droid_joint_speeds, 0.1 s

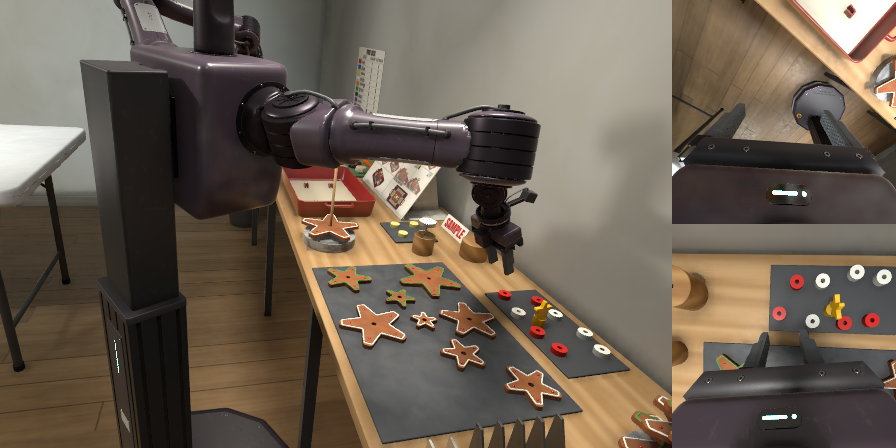R joints 112 72 -123 103 -60 -16 -40, 535 -416 112, 40 -16 -90, -38 -93 0, 42. L joints -1 129 2 117 -70 34 127, 384 402 255, 0 0 -100, 5 -100 0, 110. Torso joints 767. Base. Camera -368 -758 555, 66 64 -40, 72 -68 10

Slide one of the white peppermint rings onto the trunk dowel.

[-0.06, 0.50, 0.02, -0.27, 0.48, -0.06, -0.86, 0.62, -0.01, 0.00, 0.00, 0.00, 0.00, 0.00, 0.00, 0.00, 0.000, 0.000, 0.000, 0.00]
